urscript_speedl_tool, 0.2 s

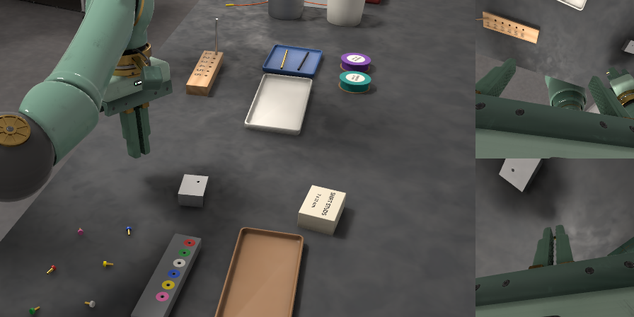R -129 513 822, 8 99 -9, -72 0 -69, 6. L -61 321 1033, 0 100 0, -9 0 -100, 110. Camera 563, 2 54 84, 100 -3 0

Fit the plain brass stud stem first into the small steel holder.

speedl(in_tool([0.037, -0.017, -0.028, 0.05, 0.62, -0.29]), a=5) # right
rq_move(248) # right
speedl(in_tool([0.000, 0.000, 0.000, 0.00, 0.00, 0.00]), a=5) # left
rq_move(0) # left
